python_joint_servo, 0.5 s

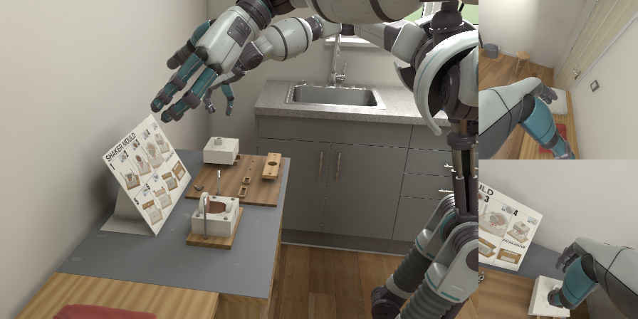R joints 122 63 -121 104 -121 56 -113, 739 -406 269, -1 -2 -100, 97 -25 -1, 54, tips 22 21 153, 30 95 154, 5 95 154. L joints 14 119 13 124 -106 80 -12, 600 499 607, 78 -4 -63, 18 -94 30, 119, tips 21 14 152, 30 -130 154, 6 -130 154. Torso joints 540. Base. Camera 345 1180 787, 18 -90 -41, -98 -20 1
right.servo_j([2.125, 1.101, -2.113, 1.808, -2.109, 0.973, -1.968])
right.gripper.move(0.054)
right.move_thumb(0.022, 0.021, 0.153)
right.move_index(0.030, 0.095, 0.154)
right.move_middle(0.005, 0.095, 0.154)
left.servo_j([0.247, 2.079, 0.222, 2.170, -1.856, 1.393, -0.211])
left.gripper.move(0.119)
left.move_thumb(0.021, 0.014, 0.152)
left.move_index(0.030, -0.130, 0.154)
left.move_middle(0.006, -0.130, 0.154)
torso.move(0.540)
base.move(0.000, 0.000, 0.000)

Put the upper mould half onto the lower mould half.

right.servo_j([2.000, 1.108, -2.128, 1.632, -2.140, 0.815, -1.985])
right.move_index(0.030, 0.094, 0.155)
right.move_middle(0.005, 0.095, 0.155)
left.servo_j([0.245, 2.080, 0.222, 2.169, -1.856, 1.393, -0.210])
